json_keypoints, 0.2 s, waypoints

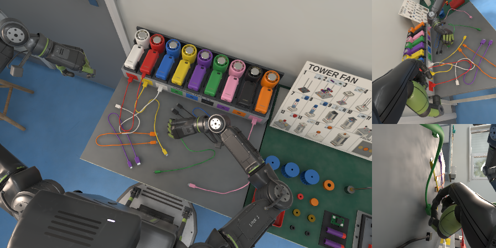R 439 19 12, 35 62 -70, -81 57 10, 0, tips 17 41 105, 21 50 107, 6 44 64, -10 43 57, -21 41 52. L 431 337 222, 0 -1 -100, -28 96 -1, 26, tips 16 -19 106, 16 -75 107, 6 -44 74, -10 -40 66, -21 -39 59. Base. Camera 167 -133 951, 30 10 -95, 35 -94 1
{"right": {"points": [396.8, -55.2, 96.1, 447.1, 13.7, 11.1, 430.9, 25.2, 13.2], "thumb": [16.9, 40.5, 105.4], "index": [20.8, 49.9, 107.4], "middle": [6.2, 44.1, 64.0], "ring": [-9.7, 42.7, 57.2], "little": [-21.4, 41.2, 52.0]}, "left": {"points": [430.9, 337.5, 341.6, 424.9, 358.6, 221.4, 437.5, 314.6, 221.7], "thumb": [16.1, -18.8, 106.4], "index": [16.3, -75.1, 107.4], "middle": [6.3, -43.9, 73.8], "ring": [-10.2, -40.0, 65.7], "little": [-21.2, -39.4, 59.5]}, "base": [0.0, 0.0, 0.000]}

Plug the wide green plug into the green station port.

{"right": {"points": [398.0, -53.5, 98.6, 449.3, 14.2, 13.1, 432.5, 26.2, 15.1], "thumb": [17.7, 38.7, 105.3], "index": [19.4, 53.4, 106.5], "middle": [6.2, 43.8, 66.0], "ring": [-10.7, 41.9, 58.4], "little": [-21.9, 41.4, 52.4]}, "left": {"points": [430.7, 336.3, 341.6, 425.7, 358.4, 221.5, 437.8, 314.3, 221.6], "thumb": [16.5, -18.8, 106.4], "index": [16.3, -75.1, 107.3], "middle": [6.3, -43.8, 73.6], "ring": [-10.3, -39.9, 65.4], "little": [-21.5, -39.4, 58.8]}, "base": [-0.2, 0.0, -0.001]}
